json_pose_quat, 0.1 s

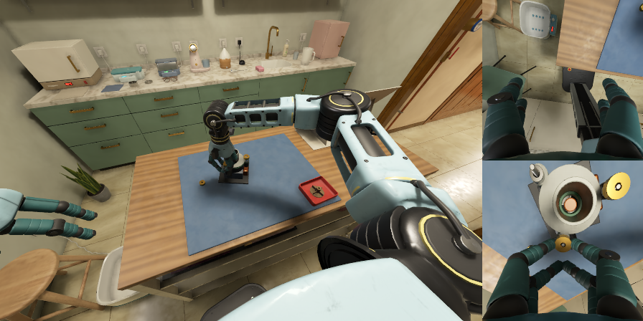R 513 -172 115, 0 0 -100, -78 -63 0, 17, tips 18 -16 131, 19 18 131, -19 6 127, -19 -6 127. L 353 213 295, 0 0 -100, 0 -100 0, 112, tips 19 66 131, 19 -66 131, -19 -66 131, -19 66 131. Base. Head -28 47. Camera 125 -38 579, 60 -33 -73, -47 -88 0
{"right": {"position": [0.513, -0.172, 0.115], "rotation": [0.001, 0.903, -0.430, 0.000], "gripper": 0.017, "thumb": [0.018, -0.016, 0.131], "index": [0.019, 0.018, 0.131], "middle": [-0.019, 0.006, 0.127], "ring": [-0.019, -0.006, 0.127]}, "left": {"position": [0.353, 0.213, 0.295], "rotation": [0.000, -1.000, 0.000, 0.001], "gripper": 0.112, "thumb": [0.019, 0.066, 0.131], "index": [0.019, -0.066, 0.131], "middle": [-0.019, -0.066, 0.131], "ring": [-0.019, 0.066, 0.131]}, "base": [0.000, 0.000, 0.000], "head": [-0.494, 0.812]}

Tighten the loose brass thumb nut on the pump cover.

{"right": {"position": [0.523, -0.168, 0.115], "rotation": [0.001, 0.747, -0.665, -0.001], "gripper": 0.002, "thumb": [0.018, -0.001, 0.125], "index": [0.019, -0.004, 0.122], "middle": [-0.019, -0.002, 0.123], "ring": [-0.019, 0.002, 0.123]}, "left": {"position": [0.352, 0.213, 0.296]}, "head": [-0.491, 0.812]}
